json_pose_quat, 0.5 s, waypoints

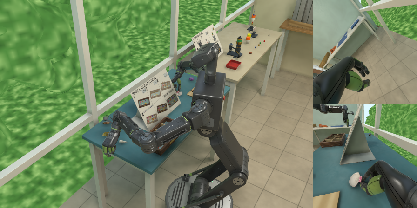R 297 -546 19, -37 49 -79, 75 65 6, 0, tips 15 37 123, 16 57 125, 6 43 73, -10 40 65, -21 39 59. L 525 351 106, -11 10 -99, -34 -94 -6, 13, tips 15 -33 125, 24 -61 126, 6 -61 126, -10 -41 66, -22 -39 59. Base. Camera -58 1585 1398, 20 -79 -57, -97 -24 0
{"right": {"position": [0.297, -0.546, 0.019], "rotation": [0.285, -0.384, -0.863, -0.160], "gripper": 0.000, "thumb": [0.015, 0.037, 0.123], "index": [0.016, 0.057, 0.125], "middle": [0.006, 0.043, 0.073], "ring": [-0.010, 0.040, 0.065], "little": [-0.021, 0.039, 0.059]}, "left": {"position": [0.525, 0.351, 0.106], "rotation": [0.042, -0.982, 0.173, 0.062], "gripper": 0.013, "thumb": [0.015, -0.033, 0.125], "index": [0.024, -0.061, 0.126], "middle": [0.006, -0.061, 0.126], "ring": [-0.010, -0.041, 0.066], "little": [-0.022, -0.039, 0.059]}, "base": [0.000, 0.000, 0.000]}

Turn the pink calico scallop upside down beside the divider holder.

{"right": {"position": [0.300, -0.549, 0.025], "rotation": [0.288, -0.373, -0.868, -0.156], "gripper": 0.043, "thumb": [0.015, 0.005, 0.124], "index": [0.015, 0.089, 0.125], "middle": [0.006, 0.044, 0.074], "ring": [-0.010, 0.040, 0.066], "little": [-0.021, 0.039, 0.060]}, "left": {"position": [0.525, 0.351, 0.105], "thumb": [0.015, -0.032, 0.125], "middle": [0.006, -0.062, 0.126], "little": [-0.021, -0.039, 0.059]}}
